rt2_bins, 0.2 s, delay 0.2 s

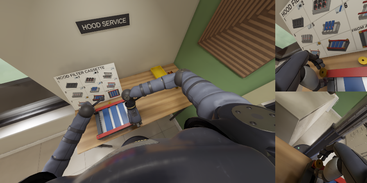R 281 -71 87, -1 0 -100, -100 -8 1, 30, tips 15 25 124, 24 69 125, 6 70 125, -10 41 66, -21 39 60. L 455 220 87, 0 0 -100, -87 -50 0, 30, tips 15 -24 124, 24 -68 126, 6 -70 125, -10 -40 66, -22 -39 60. Base. Head -18 58. Camera 116 -21 746, 50 -16 -85, -31 -95 0

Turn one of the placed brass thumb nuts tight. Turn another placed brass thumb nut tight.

0 128 128 128 128 128 124 212 128 128 128 128 125 128 128 127 128 128 128 128 128 128 128 128 128 128 127 129 126 201 128 131 128 128 129 128 128 131 128 128 128 128 128 128 128 128 128 128 128 128
